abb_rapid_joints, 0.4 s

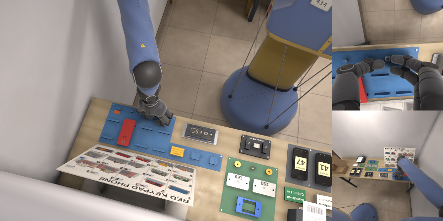R joints 107 60 -119 106 -73 5 39, 704 -451 15, 0 3 -100, -11 99 3, 12, tips 0 -18 158, 15 17 160, -15 17 160. Torso joints 616. Base. Camera 1007 -214 1012, -33 -20 -92, -46 89 -3
MoveAbsJ [107.3,59.9,-119.4,106.3,-72.8,4.8,38.6], vmax, fine, tool0;
g_MoveTo 12.3;
Set_thumb [0.0,-18.0,158.4];
Set_index [15.2,16.8,160.2];
Set_middle [-15.2,16.8,160.0];
Set_torso [615.5];
Set_base [0.0,0.0,0.0];

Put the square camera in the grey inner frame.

MoveAbsJ [107.1,60.0,-119.4,106.3,-72.6,4.7,38.6], vmax, fine, tool0;
g_MoveTo 6.6;
Set_thumb [0.0,-13.0,158.4];
Set_index [15.2,11.7,160.2];
Set_middle [-15.2,11.9,160.1];
